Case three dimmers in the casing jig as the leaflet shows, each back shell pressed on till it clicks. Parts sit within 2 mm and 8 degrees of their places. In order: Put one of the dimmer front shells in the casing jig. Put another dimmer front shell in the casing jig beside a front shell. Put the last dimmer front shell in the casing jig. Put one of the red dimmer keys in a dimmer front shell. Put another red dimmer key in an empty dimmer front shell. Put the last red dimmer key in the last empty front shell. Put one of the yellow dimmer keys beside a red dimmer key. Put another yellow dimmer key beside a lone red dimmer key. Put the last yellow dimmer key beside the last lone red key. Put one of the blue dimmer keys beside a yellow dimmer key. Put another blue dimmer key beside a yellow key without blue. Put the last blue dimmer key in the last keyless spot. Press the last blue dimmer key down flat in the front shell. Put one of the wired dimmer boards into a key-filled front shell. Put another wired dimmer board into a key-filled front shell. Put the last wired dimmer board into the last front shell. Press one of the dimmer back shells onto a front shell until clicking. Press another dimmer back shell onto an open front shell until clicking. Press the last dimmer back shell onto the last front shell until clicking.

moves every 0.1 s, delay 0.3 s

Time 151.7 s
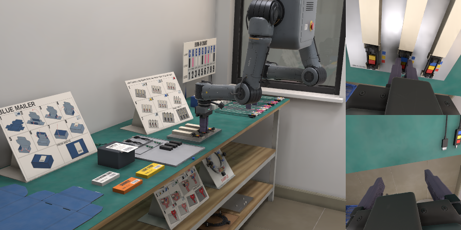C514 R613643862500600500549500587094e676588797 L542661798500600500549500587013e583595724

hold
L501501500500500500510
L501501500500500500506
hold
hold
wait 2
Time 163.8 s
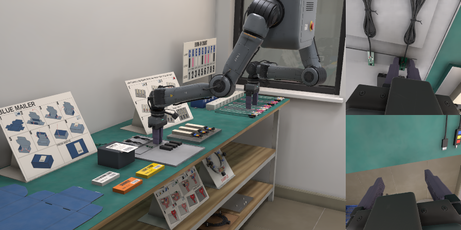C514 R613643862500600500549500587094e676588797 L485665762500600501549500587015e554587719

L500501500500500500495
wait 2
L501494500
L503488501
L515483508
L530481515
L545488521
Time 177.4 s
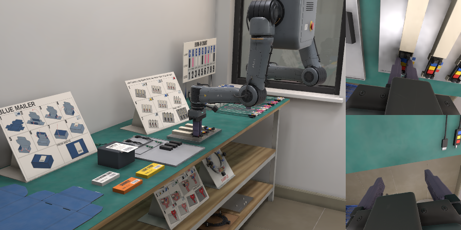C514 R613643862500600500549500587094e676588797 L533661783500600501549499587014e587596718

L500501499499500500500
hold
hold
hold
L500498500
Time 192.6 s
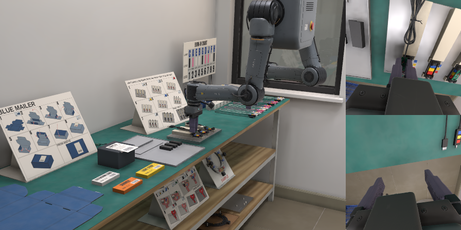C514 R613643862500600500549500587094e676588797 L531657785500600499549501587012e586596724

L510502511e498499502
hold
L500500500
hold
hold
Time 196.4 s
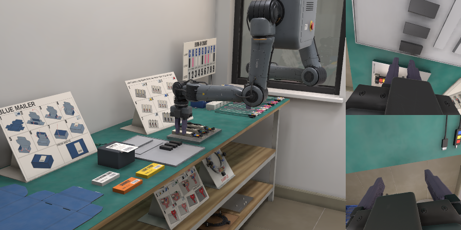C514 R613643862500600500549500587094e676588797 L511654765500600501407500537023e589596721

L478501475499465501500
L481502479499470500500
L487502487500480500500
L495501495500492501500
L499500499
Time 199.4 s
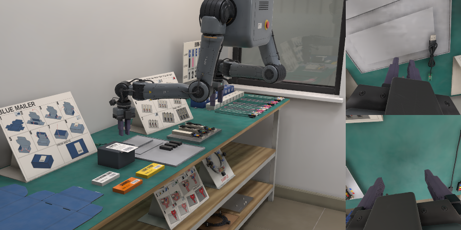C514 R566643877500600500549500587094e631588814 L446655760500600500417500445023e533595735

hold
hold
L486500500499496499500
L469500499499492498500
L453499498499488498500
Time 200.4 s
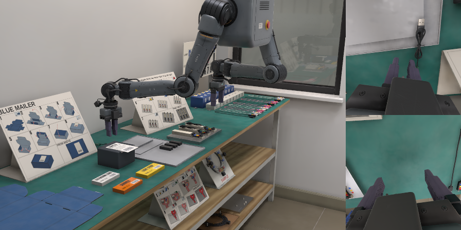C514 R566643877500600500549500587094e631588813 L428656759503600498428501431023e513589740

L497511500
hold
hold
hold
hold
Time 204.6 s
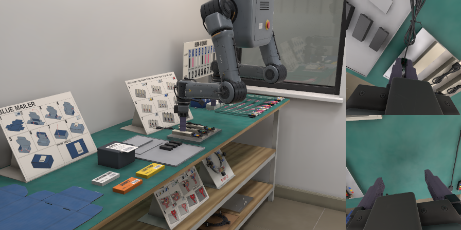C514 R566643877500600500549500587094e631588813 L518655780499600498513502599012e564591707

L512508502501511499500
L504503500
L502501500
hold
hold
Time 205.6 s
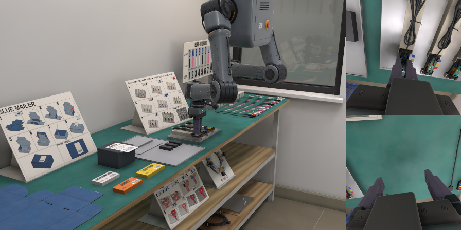C514 R566643877500600500549500587094e631588813 L533659783500600500550500587012e554589700

L500502500
hold
L500501499
hold
hold
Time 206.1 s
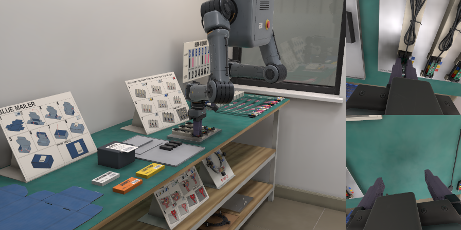C514 R566643877500600500549500587094e631588813 L533661783500600500550500587012e550589699

L501501500499500500510
L501501500499500500506
L501501500500500499500
hold
hold
hold
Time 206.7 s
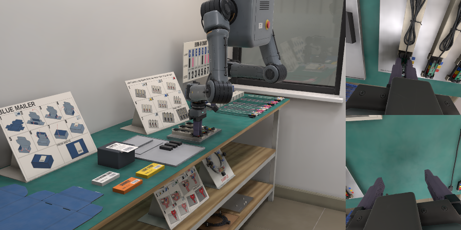C514 R566643877500600500549500587094e631588813 L533661783499600500550501587012e549589699

L500496501
L500491500
L495487496500500500518
L487485490
L474488481
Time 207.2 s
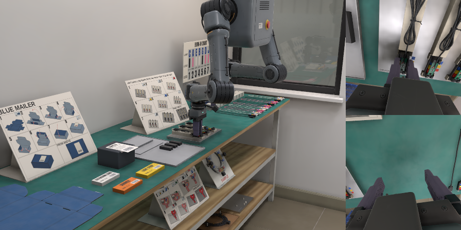C514 R566643877500600500549500587094e631588813 L533661783500600500550500587018e551589700

L461494470
L456499465
L458503467
L466508474
L477514483
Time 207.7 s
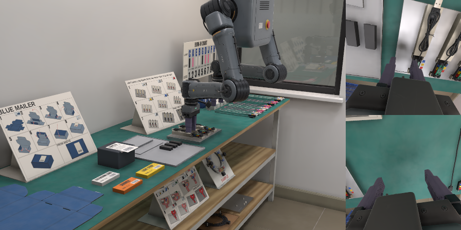C514 R566643877500600500549500587094e631588813 L522654775500600500550499587036e568588703

L487514491
L494506496
L499501500
hold
hold
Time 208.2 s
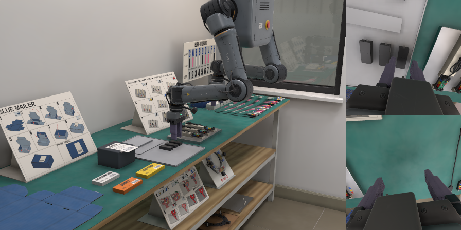C514 R566643877500600500549500587094e631588813 L507660762500600500550500587036e571589709

hold
L500505500
L501510499
L500512499
L500511500500500500464
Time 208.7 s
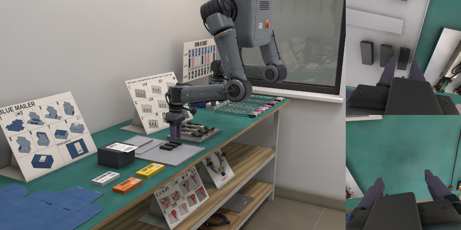C514 R566643877500600500549500587094e631588813 L506660762500600500550500587036e570589709

L500508500
hold
hold
hold
L500501500
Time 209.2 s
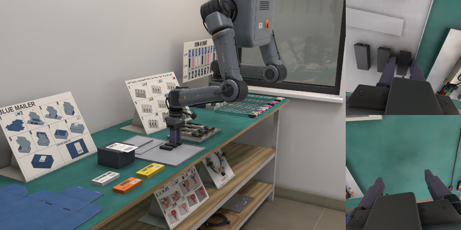C514 R566643877500600500549500587094e631588813 L506665762500600500550500587036e564589703

Le495500497
hold
hold
hold
L500492500
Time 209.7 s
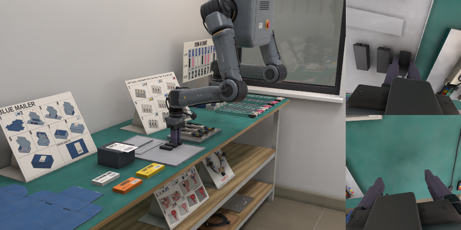C514 R566643877500600500549500587094e631588813 L506666762500600500550500587023e563588702

L502483501
L509476510
L517473521
L528481535
L538492545
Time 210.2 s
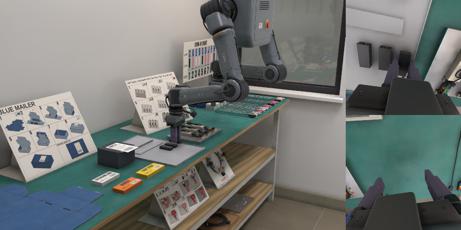C514 R566643877500600500549500587094e631588813 L507662762500600500550500587023e567589706

L541498548
L543500550e468510506
L544501550e471511518
L543501549
L539501546
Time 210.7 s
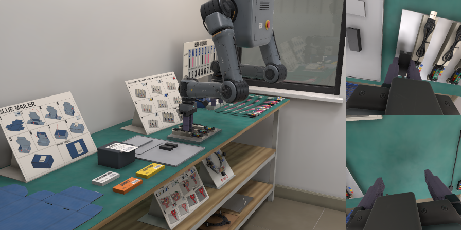C514 R566643876500600500549500587094e631588813 L523653782500600499550501587023e564590707

L535502542
L527507532
L518510521
L509507510
hold
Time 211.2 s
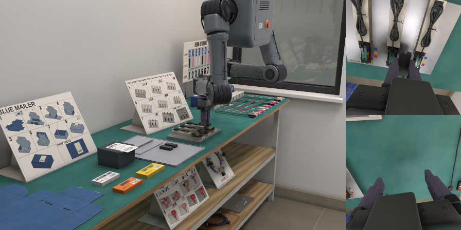C514 R566643877500600500549500587094e631588813 L546654808500600499550501587023e551595721

hold
hold
L499504500
L499507500
L499506499
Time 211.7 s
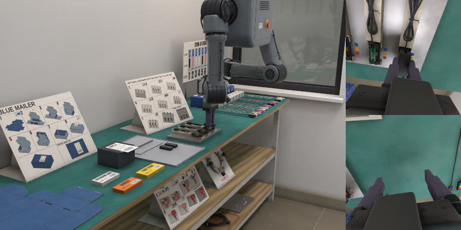C514 R566643877500600500549500587094e631588813 L551657813500600500550500587023e548596726

L500505500
L500505500
L500505500
L500504500
L500506500
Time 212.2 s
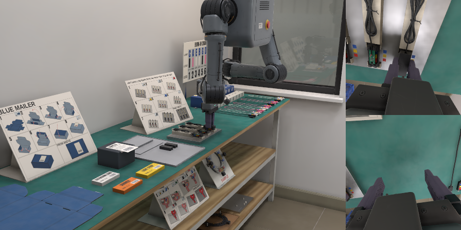C514 R566643877500600500549500587094e631588813 L551660813500600500550500587023e546596726

L500508500
L500509500
L500509500
hold
L500505499
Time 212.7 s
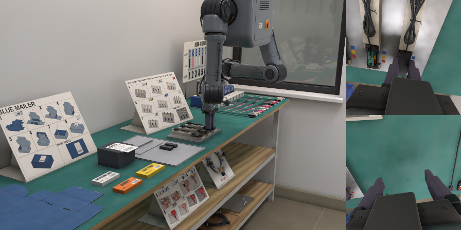C514 R566643877500600500549500587094e631588813 L551661813500600500550500587023e545596727

L500502499
L500501499
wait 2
L500501500500500500510
L500501500500500500507
hold
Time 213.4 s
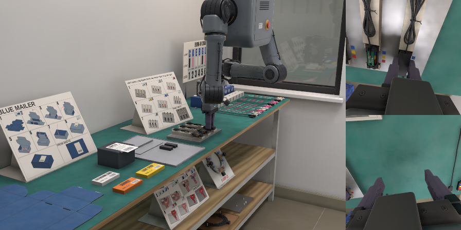C514 R566643877500600500549500587094e631588813 L551661813500600500550500587023e545596726

hold
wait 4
L500496500
L500490500
L496486495500500500505
L488486485
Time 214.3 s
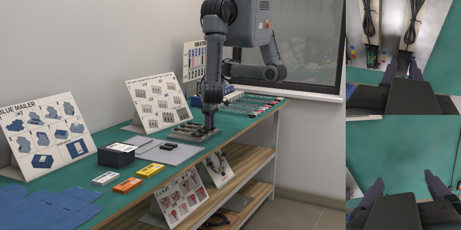C514 R566643877500600500549500587094e631588813 L551661813500600500550500587030e545596726

L478490472
L468496459
L461499452e520492468
L460500451
L461501452
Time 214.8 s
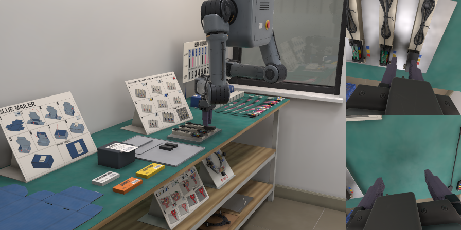C514 R566643877500600500549500587094e631588813 L545655807500600500550500587030e550595719

L460501452
L459500452
L460499453
L462501454
L465503457
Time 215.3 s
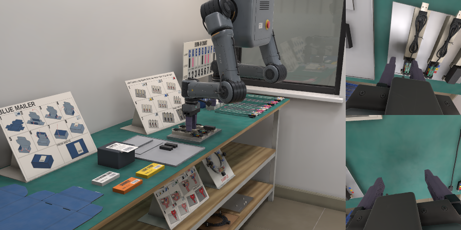C514 R566643877500600500549500587094e631588813 L523654780500600500550499587035e565590706

L472508466
L481514480
L489514490
L496507496
hold
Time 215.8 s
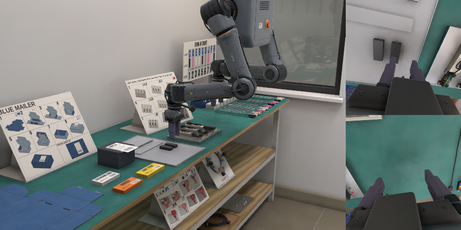C514 R566643877500600500549500587094e631588813 L504656756501600501550499587035e577589718

hold
hold
L500505500
L501511500
L501512499e486499478
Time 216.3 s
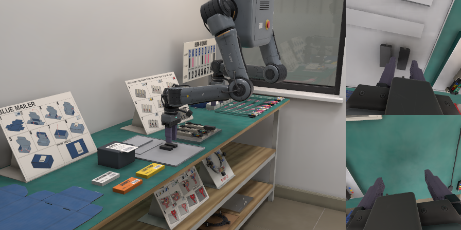C514 R566643877500600500549500587094e631588813 L501660753500600500550500587035e573589714

L500511500500500500465
L500507500
L501504500
hold
L500501500
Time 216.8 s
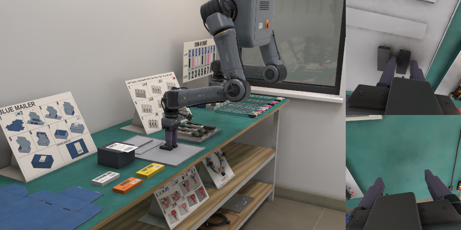C514 R566643877500600500549500587094e631588813 L501665753500600500550500587035e568589706

hold
hold
hold
hold
L500493501
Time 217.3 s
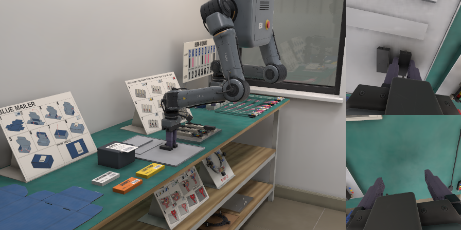C514 R566643877500600500549500587094e631588813 L501666753500600500550500587023e567589705

L501484502
L508476509
L516473517
L526481529
L534492540
L538498543
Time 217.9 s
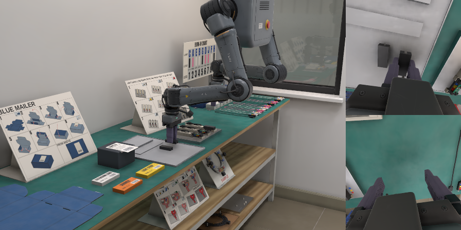C514 R566643877500600500549500587094e631588813 L502661754500600500550500587023e574589713

L539500544
L540501545
L540501544e470509505
L537501541
L533503537
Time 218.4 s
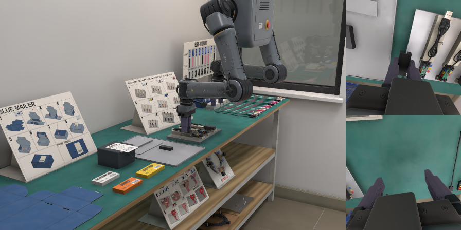C514 R566643876500600500549500587094e631588813 L521654775500600499550501587023e568589705

L526507528
L517510518
L508507509
hold
hold
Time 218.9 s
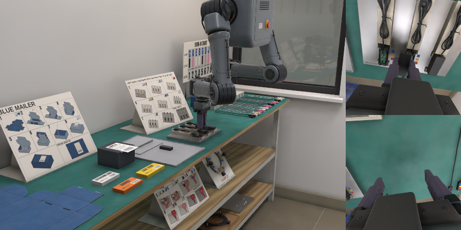C514 R566643877500600500549500587094e631588813 L540655796500600500550500587023e553593711

hold
L499503500
L499506499
L499507499
L500506500
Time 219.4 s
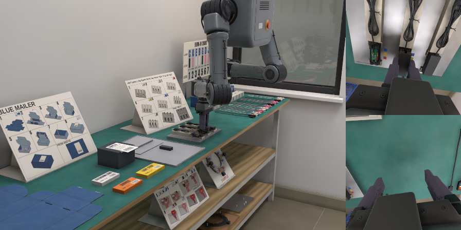C514 R566643877500600500549500587094e631588813 L542657798500600500550500587023e550594712

L500505500
L500504500
L500504500
L500505500
L500507500
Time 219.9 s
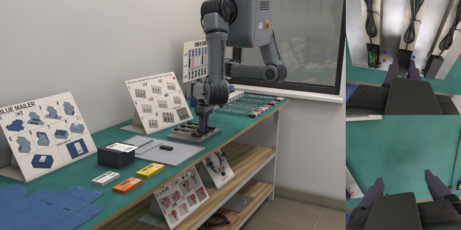C514 R566643877500600500549500587094e631588813 L542660798500600500550500587023e547594712

L500509500
hold
hold
L500505500
L500501500
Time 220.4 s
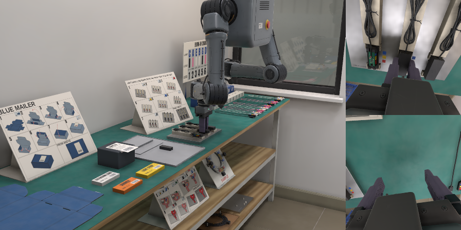C514 R566643876500600500549500587094e631588813 L542661798500600500550500587023e547594713

hold
L500500500
hold
hold
L500501499500500500510
L500501499500500500507
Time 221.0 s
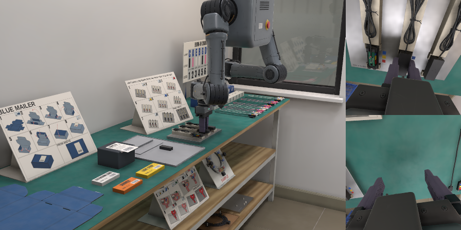C514 R566643877500600500549500587094e631588813 L542661798500600500550500587023e547594712

hold
L500500500
hold
L500493500
L499487498500500500505
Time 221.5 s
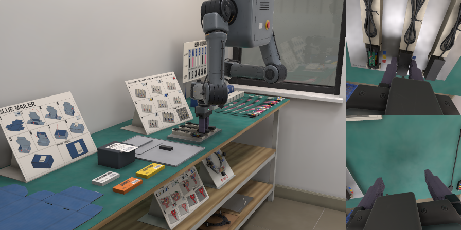C514 R566643877500600500549500587094e631588813 L542661798500600500550500587030e547594712

L493486491
L485488482
L474493469
L466498459
L463500455e529491489
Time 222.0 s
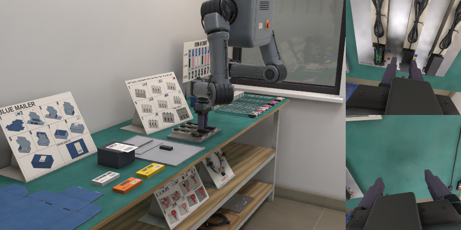C514 R567643877500600500549500587094e631588813 L540655795500600500550500587030e552593711

L463500456
L463500458
L462500457
L462500456
L463500456
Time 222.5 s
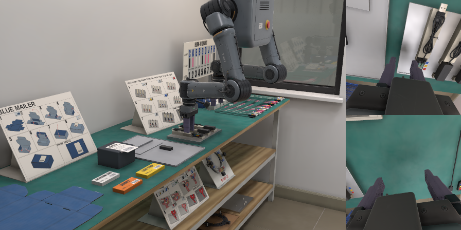C514 R566643877500600500549500587094e631588813 L520654773500600500550500587035e568588705

L465502460
L469505465
L478510475
L487515486
L493511494
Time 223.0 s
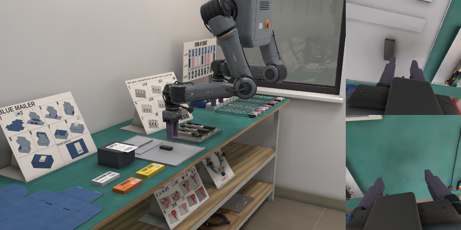C514 R566643877500600500549500587094e631588813 L502655751501600500550499587035e579589725

hold
hold
hold
L500505501e494500485
L500510501
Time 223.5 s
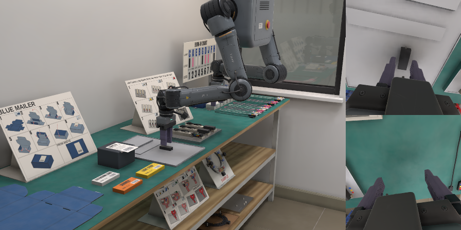C514 R566643877500600500549500587094e631588813 L495660743500600500550500587035e574591721

L500512499
L500511501500500500465
L500508501
L500504500
hold
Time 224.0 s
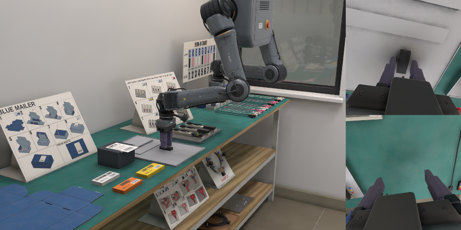C514 R566643877500600500549500587094e631588813 L496664743500600500550500587035e570590713

hold
hold
hold
L501495500
L501489501
L505479506
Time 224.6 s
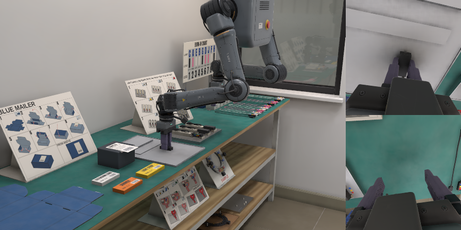C514 R566643877500600500549500587094e631588813 L495666743500600500550500587023e569590710

L511471513500500500500
L522478524
L531488534
L536495537
L537499540e487496456
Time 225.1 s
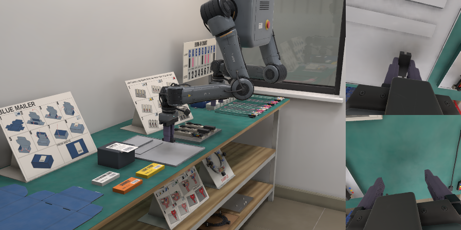C514 R566643877500600500549500587094e631588813 L499656748500600501549500587023e576590724

L538500541e476499463
L537501541e472502474
L535502538e471504485
L532503533e472506494
L524507525e472505498
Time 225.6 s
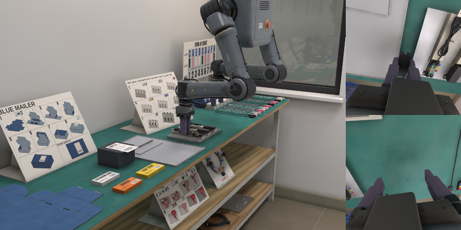C514 R566643877500600500549500587094e631588813 L518653767499600499550501587023e573587705

L516510517e475504500
L508507508e486502500
Le496501500
hold
hold
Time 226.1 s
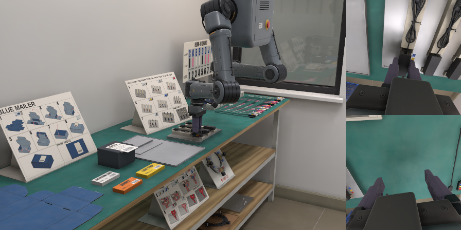C514 R566643877500600500549500587094e631588813 L533656782500600499550501587023e557590701

L499503500
L499506500
L499507500
L500506500
L500505500
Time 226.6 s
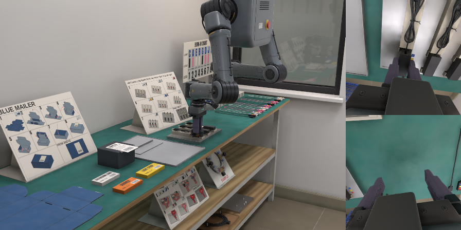C514 R566643877500600500549500587094e631588813 L533658783500600500550500587023e555590701

L500504500
L500504500
L500505500
L500507500
L500509500
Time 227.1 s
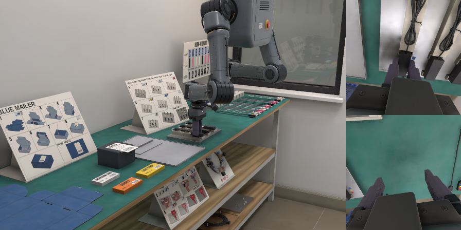C514 R566643877500600500549500587094e631588813 L533660783500600500550500587023e550590701

hold
hold
L500504500
L500501500
L500500500
hold
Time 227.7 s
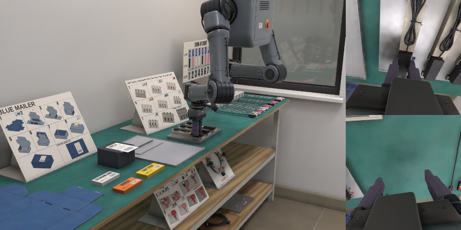C514 R566644877500600500549500587094e631588813 L533661783500600500550500587023e551590701

hold
L500500500500500500510
L500500500500500500507
hold
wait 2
L500500500
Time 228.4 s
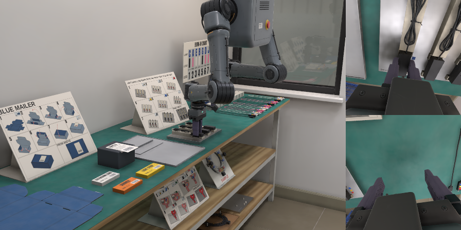C514 R566643877500600500549500587094e631588813 L533661783500600500550500587023e551590701

L500499500
L500493500
L502484500500500500530
L509466496
L516452491
L522458487e546486498
